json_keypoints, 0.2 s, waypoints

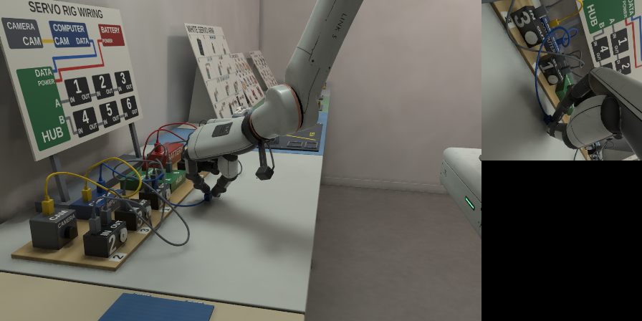R 657 -65 33, 19 -53 -83, 98 5 20, 0, tips 29 52 177, 30 75 174, 8 53 98, -14 52 85, -30 52 79. Base. Camera 402 775 344, 21 -94 -28, -98 -22 1
{"arm": {"points": [633.8, -1.9, 131.7, 647.4, -65.9, 30.6, 666.9, -64.9, 34.6], "thumb": [29.0, 51.9, 177.1], "index": [29.6, 75.0, 174.4], "middle": [7.9, 52.5, 97.7], "ring": [-13.9, 52.2, 85.1], "little": [-30.0, 52.2, 79.4]}, "base": [0.0, 0.0, 0.000]}

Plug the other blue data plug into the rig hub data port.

{"arm": {"points": [633.9, -2.1, 131.4, 647.4, -66.1, 30.3, 666.9, -65.1, 34.3], "thumb": [29.9, 48.5, 177.1], "index": [28.8, 76.9, 174.5], "ring": [-14.0, 51.5, 85.7], "little": [-29.1, 52.3, 79.4]}}
